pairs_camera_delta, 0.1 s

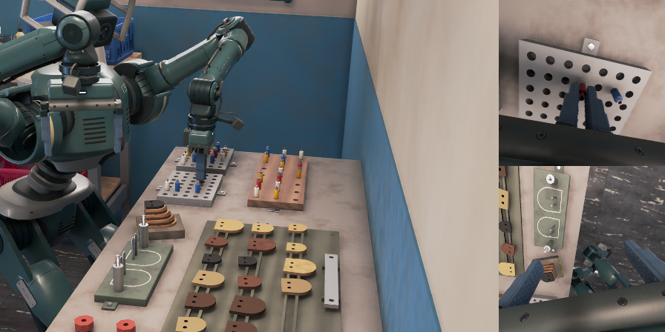R -299 -34 1234, -4 94 33, -96 5 -28, 110. L -119 20 1695, -5 94 34, -11 33 -94, 10. Base. Camera 640, 4 -94 -33

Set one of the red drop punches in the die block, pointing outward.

L: position x=+0 y=+4 z=+1 grip=-3 | base forward=+0 left=+0 turn_left=+0.0
